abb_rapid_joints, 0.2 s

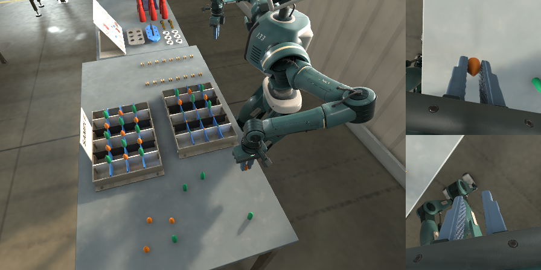R joints 117 97 -105 138 -83 101 64, 267 -358 171, 0 0 -100, -38 -93 0, 24. L joints 61 120 -80 125 -87 69 -70, 213 501 94, 0 0 -100, 97 25 0, 17. Torso joints 411. Base. Camera 398 1015 898, -3 -65 -76, -100 4 0
T_ROB_R: MoveAbsJ [117.2,97.3,-105.0,137.8,-83.1,100.5,63.8], vmax, fine, tool0;
T_ROB_R: g_MoveTo 23.6;
T_ROB_L: MoveAbsJ [60.5,120.2,-79.6,124.9,-87.0,69.1,-70.1], vmax, fine, tool0;
T_ROB_L: g_MoveTo 16.5;
Set_torso [411.0];
Set_base [0.0,0.0,0.0];

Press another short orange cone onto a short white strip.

T_ROB_R: MoveAbsJ [117.1,97.3,-105.1,137.8,-83.3,100.4,63.8], vmax, fine, tool0;
T_ROB_L: MoveAbsJ [60.7,113.7,-76.4,130.1,-90.0,72.2,-57.8], vmax, fine, tool0;
T_ROB_L: g_MoveTo 0.2;
Set_torso [412.0];
Set_base [0.0,0.1,0.0];
